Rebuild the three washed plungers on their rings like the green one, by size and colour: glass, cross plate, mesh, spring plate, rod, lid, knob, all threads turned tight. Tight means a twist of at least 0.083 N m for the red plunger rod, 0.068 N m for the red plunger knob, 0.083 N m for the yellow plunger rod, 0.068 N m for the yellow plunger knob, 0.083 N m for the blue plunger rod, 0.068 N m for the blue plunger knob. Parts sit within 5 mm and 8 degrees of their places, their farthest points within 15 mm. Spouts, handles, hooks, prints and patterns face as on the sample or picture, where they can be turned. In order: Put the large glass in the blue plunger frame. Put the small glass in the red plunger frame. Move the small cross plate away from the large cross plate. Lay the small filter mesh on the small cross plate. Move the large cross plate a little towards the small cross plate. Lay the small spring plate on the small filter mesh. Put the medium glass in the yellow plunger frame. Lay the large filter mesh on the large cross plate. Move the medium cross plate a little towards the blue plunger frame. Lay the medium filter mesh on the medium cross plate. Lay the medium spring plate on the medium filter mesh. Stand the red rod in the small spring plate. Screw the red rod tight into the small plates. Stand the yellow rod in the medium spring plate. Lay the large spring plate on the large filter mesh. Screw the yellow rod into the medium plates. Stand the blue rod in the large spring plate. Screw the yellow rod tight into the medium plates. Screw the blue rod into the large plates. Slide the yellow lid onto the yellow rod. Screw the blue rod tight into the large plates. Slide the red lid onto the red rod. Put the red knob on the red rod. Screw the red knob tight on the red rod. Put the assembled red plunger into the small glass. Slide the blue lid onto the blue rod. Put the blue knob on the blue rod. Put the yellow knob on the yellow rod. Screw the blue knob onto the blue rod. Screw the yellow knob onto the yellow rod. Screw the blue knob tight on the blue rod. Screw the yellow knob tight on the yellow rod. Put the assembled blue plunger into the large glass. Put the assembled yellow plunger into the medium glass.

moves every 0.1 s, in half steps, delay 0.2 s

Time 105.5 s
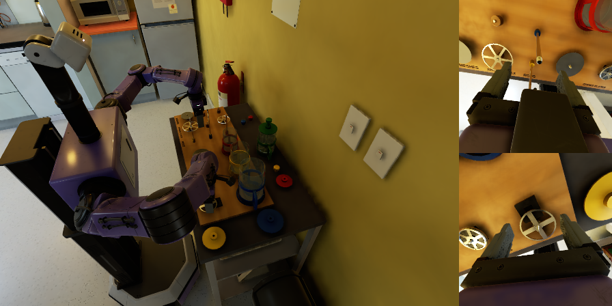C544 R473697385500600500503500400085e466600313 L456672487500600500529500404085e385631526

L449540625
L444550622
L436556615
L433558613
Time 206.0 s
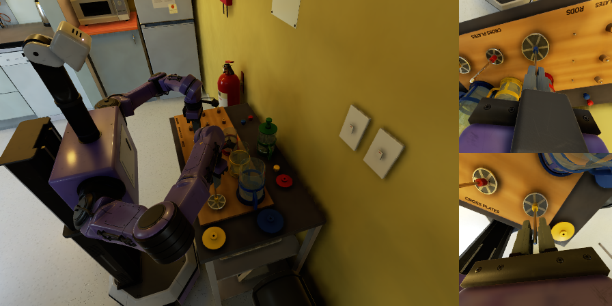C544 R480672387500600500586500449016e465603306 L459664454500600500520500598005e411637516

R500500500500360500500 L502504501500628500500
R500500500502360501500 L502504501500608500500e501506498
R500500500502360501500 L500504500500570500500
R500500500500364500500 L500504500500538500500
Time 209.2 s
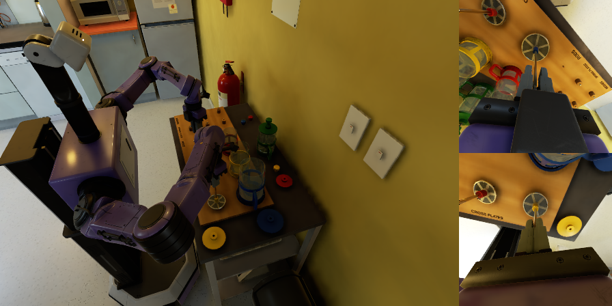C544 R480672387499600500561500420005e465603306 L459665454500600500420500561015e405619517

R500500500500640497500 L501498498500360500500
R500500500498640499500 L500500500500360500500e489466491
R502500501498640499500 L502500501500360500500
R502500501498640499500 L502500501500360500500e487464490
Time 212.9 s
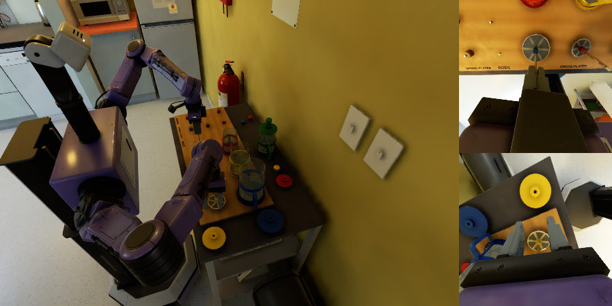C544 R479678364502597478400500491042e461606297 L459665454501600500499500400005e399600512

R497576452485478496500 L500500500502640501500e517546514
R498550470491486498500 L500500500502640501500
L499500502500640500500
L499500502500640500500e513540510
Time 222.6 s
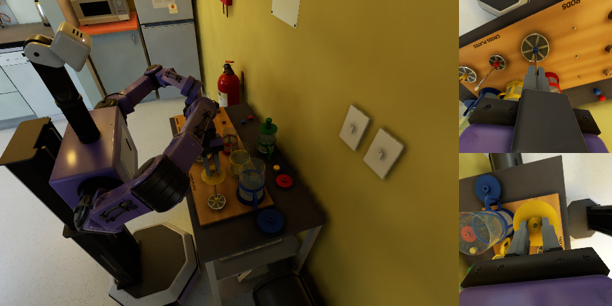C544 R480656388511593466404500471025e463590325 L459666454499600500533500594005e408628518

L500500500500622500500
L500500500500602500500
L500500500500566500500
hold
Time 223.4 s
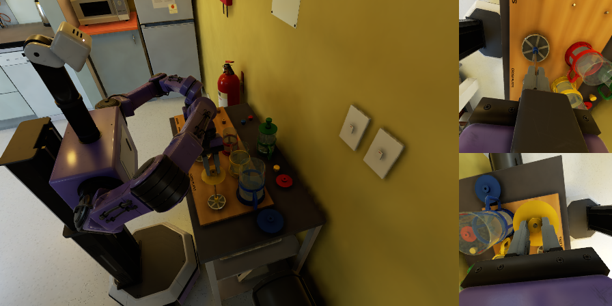C544 R480656388511593466404500471025e463590325 L459666454499600501596500528005e411638516

R500506500 L500500500500496500500
R501512498 L500500500500476500500
R501518498 L500500500500448500500
L500500500500416500500e489472507
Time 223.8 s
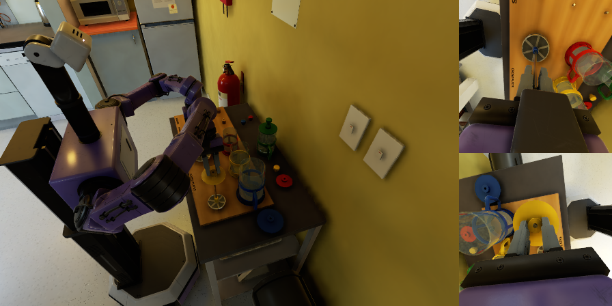C544 R480657388511593466404500471025e463590325 L459666454499600501596500529015e411638516

R500510500 L500500500501390498500
L500500500501374498500e487462507
L500498500500366497500
L498498499498366499500e485462506
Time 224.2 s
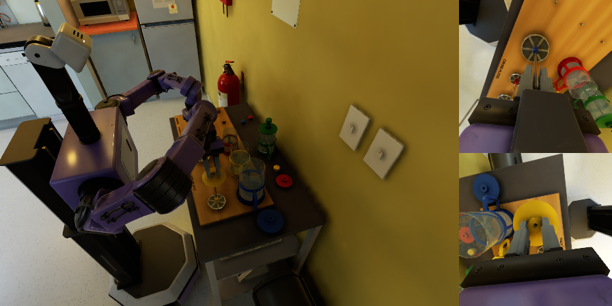C544 R480659387511593466404500471025e463591325 L459666454499600501574500567015e410634517

L498500499498366499500
L498500499500366500500e489464501
L500500500500366500500
L500500500500364500500
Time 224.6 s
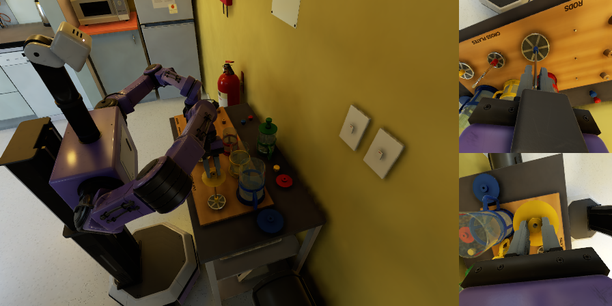C544 R480659388511593466404500471025e464591325 L459666454500600500509500600015e408628518

L500498500500368500500e488464498
L500498500500382500500
L500498500500402500500
L500500500500436500500
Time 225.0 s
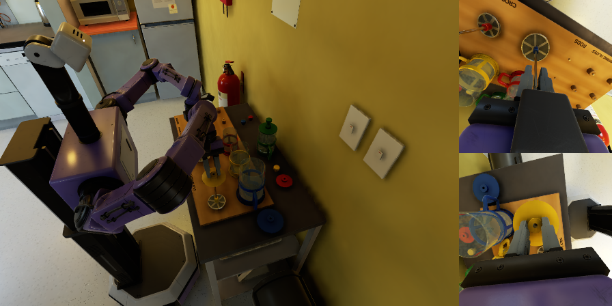C544 R480659387511593466404500471025e464591325 L459666454500600500440500580015e406622518

L500500500500466500500
hold
hold
hold
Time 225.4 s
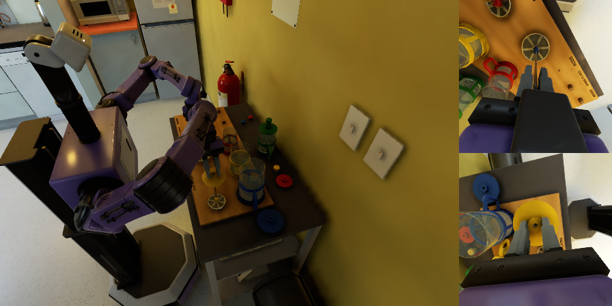C544 R480659387511593466404500471025e464591325 L459666454500600500416500553015e405618517

R500512500 L500500500500500500485
R500526500 L500500500500504500500
R500554500 L500500500500524500500
R500578500 L500500500500552500500e506518502
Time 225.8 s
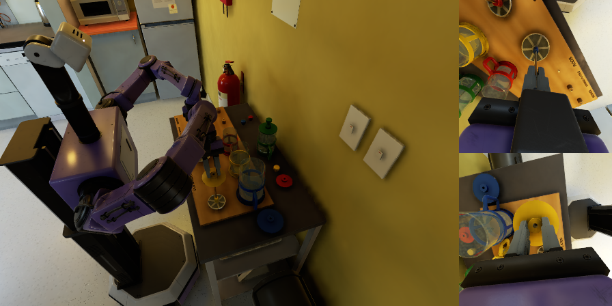C544 R480660388511593466404500471025e464591325 L459666454500600500415500553005e405618517

R500596500 L500500500500586500500
R500602500 L500500500500610500500
R498596499 L500500500500626500500e510536503
R497586500 L500500500500632500500
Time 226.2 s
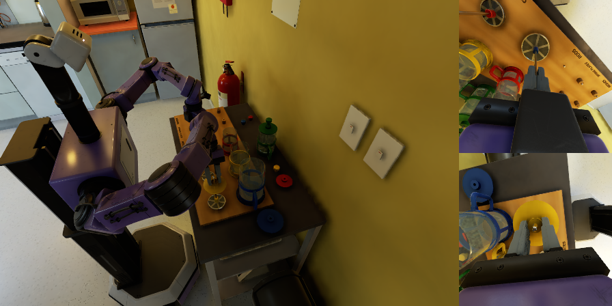C544 R480672388511593466404500471025e467596326 L459666454499600500434500575005e405620517

R497566500 L500500500500634500500e512542502
R500548500 L500500500500636500500
R500528500 L500500500500636500500e514548498
R500514500500500500510 L500500500500636500500
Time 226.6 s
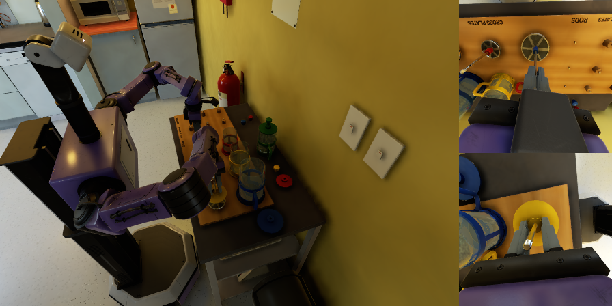C544 R480685388511593466404500471025e472603328 L459666454499600500500500600005e407625518

L500500500500634500500
L500500500500632500500
L500500500500618500500e511538496
L500500500500598500500
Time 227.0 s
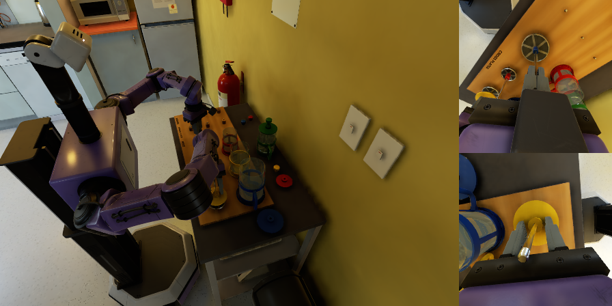C544 R480688388511593466404500471035e473604329 L459666454499600501568500573005e409632517

L500500500500564500500
L500500500500534500510
hold
hold
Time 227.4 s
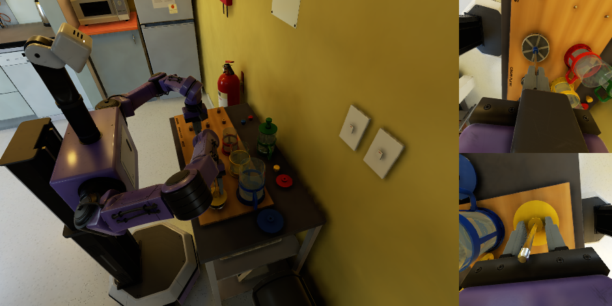C544 R480688388511593466404500471035e473605329 L459666454500600501595500530005e411638517

hold
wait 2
R500486500 L500484500
R500468503 L500466500
R504438514500496500500 L500432503500498500500
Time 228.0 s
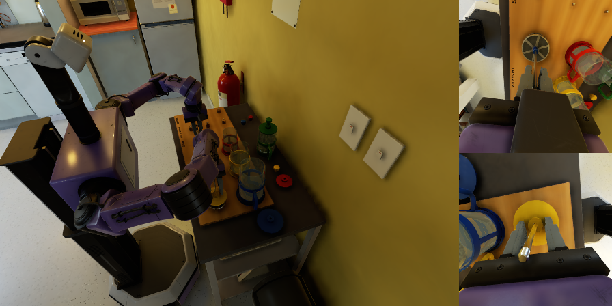C544 R480688388511593466404500471035e473605329 L459666454500600501596500527015e411638516

R511414532500490500507 L505408507498496499529
R521404560500480500500 L521408525496484499500
R533408587500472500500 L542428546492470497500e489466504
R543418606500464500500 L557466566490458497500e489498507
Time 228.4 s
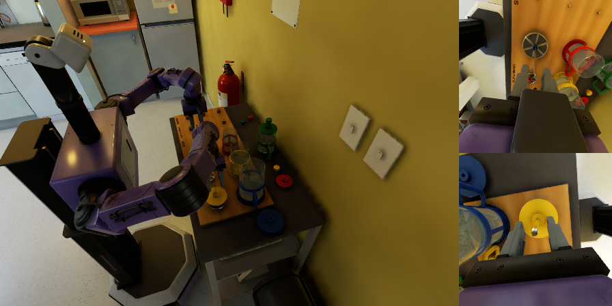C544 R481678390512593466405500468042e471601329 L460655455500600501596500528041e411632516

R554428615500458500500 L565498575488454496500
R563440614500454500500 L567526576489454494500
R572450606500452500500 L568538575491454493500
R578466595501450498500 L569546573491452493500
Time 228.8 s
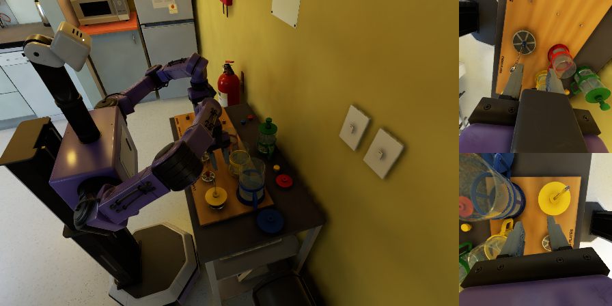C544 R488665406517593469413500450042e468595341 L468650465502600495588501548044e410628517

R583480582501450498500 L568550575490452490500
R590492567501450498500 L570552576490452490500
R594498552501450498500 L570554576492452488500
R598504537501448498500 L570552576493454489500e498544499
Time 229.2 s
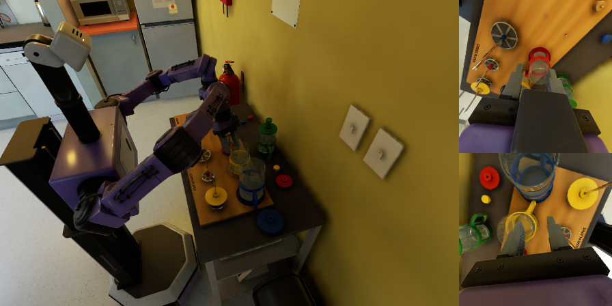C544 R499659422525593475430499429042e465595354 L479657476508599491572501569044e408635518

R604510524501448498500 L570552576494452488500e500542497
R609522508501448498500 L570552576494454488500e505540494
R615534494501450498500 L571552577494452488500e506534492
R617550478501450498500 L571552577496454486500e510532490
